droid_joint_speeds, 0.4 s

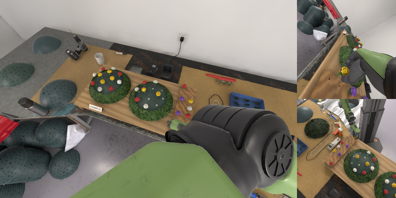R joints -53 33 109 -3 -3, 217 -299 193, 33 -23 -91, 82 54 16, 23, tips 15 26 124, 24 65 126, 7 64 125, -10 40 64. Torso joints 926. Head -33 60. Camera 105 -37 940, 42 -27 -87, -54 -84 0

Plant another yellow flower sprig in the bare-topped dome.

[0.43, -0.18, 0.31, -0.65, -0.19, 0.78, 0.000, 0.000, 0.000, 0.000, 0.000, 0.000, 0.000, 0.000, 0.000, 0.000, 0.000, 0.000, 0.000, 0.00, 0.00]
